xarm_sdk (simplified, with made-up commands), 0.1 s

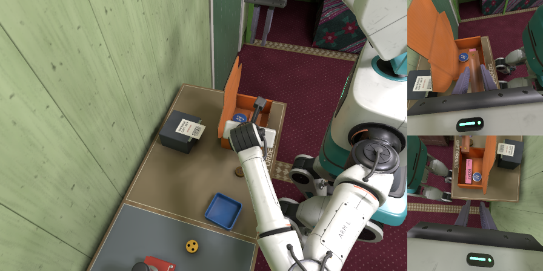R 458 -132 246, -5 33 -94, 99 10 -2, 28. L 349 159 147, 13 -67 -73, -98 -19 0, 33. Base. Camera 210 677 842, 31 -50 -81, -88 -47 -4
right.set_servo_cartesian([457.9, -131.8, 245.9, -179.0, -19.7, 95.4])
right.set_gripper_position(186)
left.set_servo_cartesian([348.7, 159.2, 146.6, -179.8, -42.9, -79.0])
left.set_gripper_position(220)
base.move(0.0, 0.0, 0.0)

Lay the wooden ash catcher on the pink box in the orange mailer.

right.set_servo_cartesian([458.0, -131.9, 245.9, -179.0, -19.8, 95.4])
left.set_servo_cartesian([354.3, 106.4, 147.0, -179.8, -43.3, -79.0])
left.set_gripper_position(178)
